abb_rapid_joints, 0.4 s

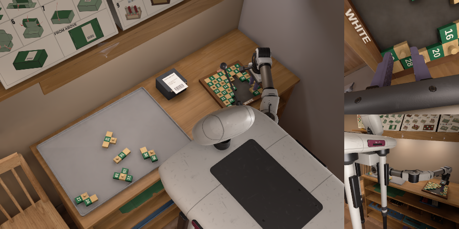R joints 96 91 -84 59 -92 95 -111, 498 -607 56, 0 0 -100, 96 -28 0, 31. Torso joints 561. Base. Camera -209 531 1593, 44 -37 -82, -62 -78 3
MoveAbsJ [96.2,90.6,-84.3,58.7,-92.4,95.4,-111.3], vmax, fine, tool0;
g_MoveTo 30.6;
Set_torso [560.9];
Set_base [0.0,0.0,0.0];

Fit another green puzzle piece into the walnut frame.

MoveAbsJ [102.9,91.1,-82.8,79.0,-90.0,97.4,-89.2], vmax, fine, tool0;
